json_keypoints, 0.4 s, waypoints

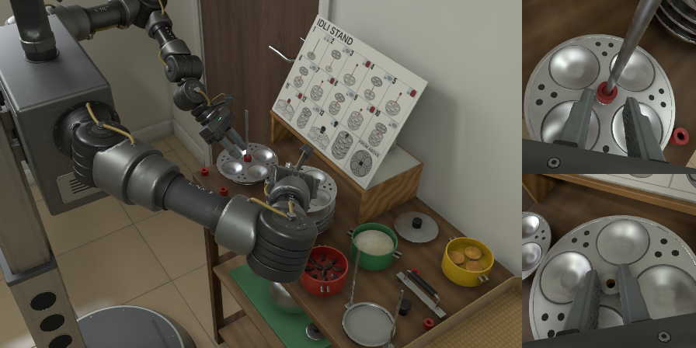R 536 -252 993, 58 49 -64, 65 -76 0, 19. L 504 12 935, 42 -57 -71, -80 -59 0, 30. Base. Camera -102 -1129 1962, 38 65 -65, 86 -51 0
{"right": {"points": [465.6, -310.9, 1070.7, 523.0, -236.7, 993.4, 548.3, -266.5, 993.6]}, "left": {"points": [453.7, 80.3, 1019.9, 483.9, -2.8, 935.0, 524.2, 26.9, 934.9]}, "base": [0.0, 0.0, 0.000]}

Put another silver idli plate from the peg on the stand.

{"right": {"points": [467.6, -289.1, 1141.9, 526.6, -217.8, 1064.9, 540.6, -232.2, 1064.9]}, "left": {"points": [367.8, 83.3, 1012.6, 410.6, -0.8, 934.4, 447.5, 32.6, 934.5]}, "base": [0.2, 0.0, 0.000]}
